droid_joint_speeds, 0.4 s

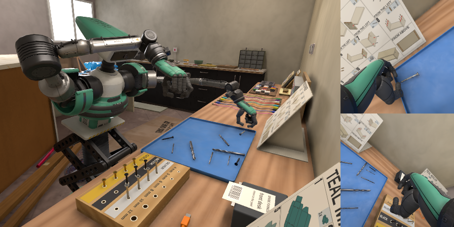R joints 150 43 -104 110 85 -81 64, 545 -120 244, 10 -8 -99, 99 0 10, 14, tips 17 26 106, 17 68 108, 6 43 74, -10 40 66, -21 39 59. L joints 104 50 -86 67 81 -55 17, 721 327 29, -1 -6 -100, -100 6 0, 7, tips 17 -31 107, 18 -63 108, 6 -44 74, -10 -40 66, -21 -39 59. Torso joints 135. Base. Camera 862 -737 426, -46 83 -32, 87 49 4

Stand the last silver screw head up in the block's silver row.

[0.00, 0.00, 0.00, 0.00, 0.00, 0.00, 0.00, 0.85, 0.000, 0.000, 0.000, 0.000, 0.000, 0.000, 0.000, 0.000, 0.000, 0.000, 0.000, 0.000, 0.000, 0.000, 0.000, -0.13, -0.05, 0.03, -0.03, 0.06, 0.11, -0.21, 0.92, 0.000, 0.000, 0.000, 0.000, 0.000, 0.000, 0.000, 0.000, 0.000, 0.000, 0.000, 0.000, 0.000, 0.000, 0.000, 0.000, 0.000, 0.000, 0.000]
